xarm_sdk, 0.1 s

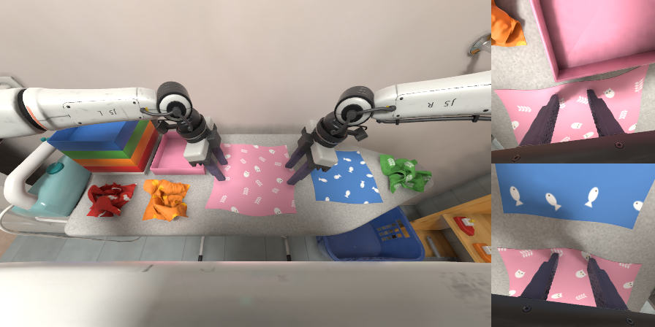R 419 -145 897, 0 26 -97, -100 5 1, 52. L 433 77 897, 0 -26 -97, 100 -5 1, 50. Base. Head 0 55. Camera 142 0 1345, 57 0 -82, 0 -100 0
right.set_servo_cartesian([418.9, -144.9, 897.4, 179.3, 15.1, -92.9])
right.set_gripper_position(345)
left.set_servo_cartesian([432.5, 76.8, 897.0, 179.3, 14.8, 86.8])
left.set_gripper_position(333)
base.move(0.0, 0.0, 0.0)
head.move(0.0, 54.9)

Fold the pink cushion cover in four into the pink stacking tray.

right.set_servo_cartesian([418.9, -143.9, 896.4, 179.3, 15.1, -92.9])
left.set_servo_cartesian([432.5, 76.8, 894.0, 179.3, 14.8, 86.8])
base.move(-0.1, 0.1, 0.0)
